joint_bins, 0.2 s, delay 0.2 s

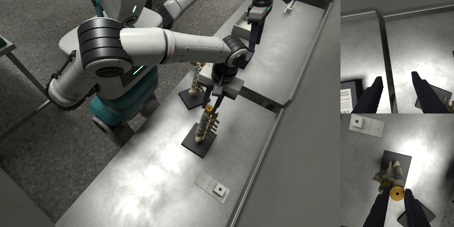R joints 141 -7 -128 80 -28 71 142, 417 54 315, 0 0 -100, -100 -9 0, 28. L joints 142 76 -114 104 102 -100 27, 425 420 366, 25 0 -97, 0 -100 0, 56. Torso joints 341. Base. Camera 495 -337 873, -28 43 -86, 82 58 2

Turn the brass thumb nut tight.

125 132 133 129 121 130 108 86 128 128 128 128 128 128 128 112 128 128 128 128
